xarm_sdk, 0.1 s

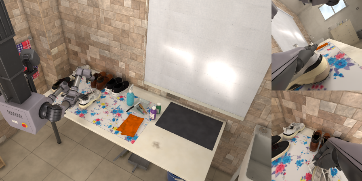R 718 -65 946, -9 38 -92, 98 -11 -14, 0, tips 10 45 124, 20 45 124, 5 45 62, -12 43 56, -28 40 51. L 552 -58 787, -13 -49 -86, -5 87 -49, 33, tips 57 -104 74, 31 -149 89, 5 -153 102, -20 -145 97, -45 -127 79. Base. Camera -801 -1124 2333, 73 25 -64, 35 -94 2
right.set_servo_cartesian([717.7, -64.9, 946.0, -171.2, -21.7, 80.6])
right.set_gripper_position(0)
right.move_thumb(10.1, 45.3, 123.8)
right.move_index(20.2, 44.6, 123.6)
right.move_middle(5.0, 45.0, 62.4)
right.move_ring(-11.7, 42.6, 56.3)
right.move_little(-27.7, 40.1, 51.2)
left.set_servo_cartesian([552.0, -57.6, 787.0, -150.7, -8.0, 178.7])
left.set_gripper_position(289)
left.move_thumb(57.3, -103.5, 74.0)
left.move_index(31.0, -148.9, 89.5)
left.move_middle(5.0, -153.4, 102.2)
left.move_ring(-20.1, -144.6, 97.4)
left.move_little(-45.5, -127.0, 78.5)
base.move(0.0, 0.0, 0.0)

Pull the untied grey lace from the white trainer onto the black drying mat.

right.set_servo_cartesian([717.8, -57.1, 967.1, -173.5, -23.0, 82.9])
right.move_thumb(17.2, 62.8, 116.9)
right.move_index(19.2, 29.9, 115.7)
right.move_middle(5.0, 45.0, 62.8)
right.move_ring(-11.5, 41.9, 57.0)
right.move_little(-27.3, 39.3, 51.9)
left.set_servo_cartesian([544.8, -56.4, 772.9, -153.9, -9.8, 178.7])
left.set_gripper_position(267)
left.move_thumb(54.3, -104.5, 75.0)
left.move_index(23.0, -145.8, 90.5)
left.move_middle(5.0, -153.2, 102.6)
left.move_ring(-11.1, -127.8, 112.3)
left.move_little(-43.5, -128.0, 75.5)
base.move(0.0, 0.1, 0.0)
